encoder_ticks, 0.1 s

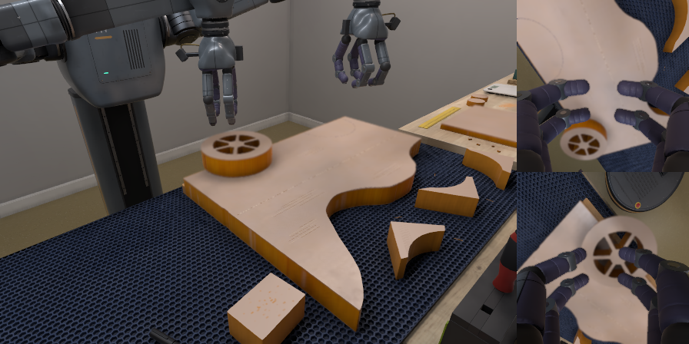R joints 95 22 -82 111 98 -97 -49, 505 88 199, 0 0 -100, -76 65 0, 46, tips 22 -33 176, 22 33 176, -22 33 176, -22 -33 176. L joints 124 54 -125 71 -70 91 -13, 677 381 241, 0 0 -100, 91 -41 0, 35, tips 22 27 156, 22 -27 156, -22 -27 156, -22 27 156. Torso joints 611. Camera 1157 -336 456, -68 55 -48, 64 77 -3
3129,2295,1115,3315,3159,942,1489,46,22,-33,176,22,33,176,-22,33,176,-22,-33,176,3464,2659,631,2856,1255,3085,1906,35,22,27,156,22,-27,156,-22,-27,156,-22,27,156,611

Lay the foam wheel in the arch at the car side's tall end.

3132,2339,1127,3326,3171,926,1458,47,22,-32,176,22,33,176,-22,33,176,-22,-33,176,3464,2660,631,2856,1254,3084,1905,35,22,27,156,22,-27,156,-22,-27,156,-22,27,155,612
